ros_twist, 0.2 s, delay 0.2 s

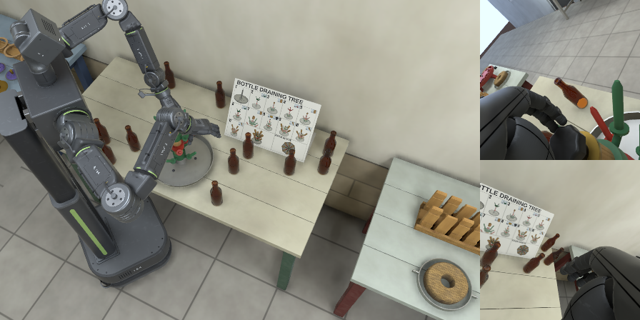R 441 -330 529, 0 0 -100, 100 0 0, 81, tips 13 -10 103, 18 89 104, 3 90 105, -11 90 102, -24 88 86. L 415 -34 306, 0 0 -100, -17 99 0, 48, tips 12 -9 104, 20 -70 106, 5 -69 106, -9 -34 55, -18 -33 50. Base. Camera 157 -1165 1727, 25 48 -84, 88 -47 -1

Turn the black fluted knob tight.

right_twist: {linear: {x: 0.000, y: 0.000, z: 0.000}, angular: {x: 0.00, y: 0.00, z: 0.00}}
right_gripper: {position: 0.081}
right_thumb: {thumb_x: 0.000, thumb_y: 0.000, thumb_z: 0.000}
right_index: {index_x: 0.000, index_y: 0.000, index_z: 0.000}
right_middle: {middle_x: 0.000, middle_y: 0.000, middle_z: 0.000}
right_ring: {ring_x: 0.000, ring_y: 0.000, ring_z: 0.000}
right_little: {little_x: 0.000, little_y: 0.000, little_z: 0.000}
left_twist: {linear: {x: 0.002, y: 0.001, z: -0.004}, angular: {x: 0.00, y: 0.01, z: -0.08}}
left_gripper: {position: 0.019}
left_thumb: {thumb_x: 0.000, thumb_y: -0.034, thumb_z: 0.000}
left_index: {index_x: 0.000, index_y: 0.039, index_z: 0.000}
left_middle: {middle_x: 0.000, middle_y: 0.040, middle_z: 0.000}
left_ring: {ring_x: 0.000, ring_y: 0.000, ring_z: 0.000}
left_little: {little_x: 0.000, little_y: 0.000, little_z: 0.000}
cmd_vel: {linear: {x: 0.000, y: 0.000}, angular: {z: 0.00}}
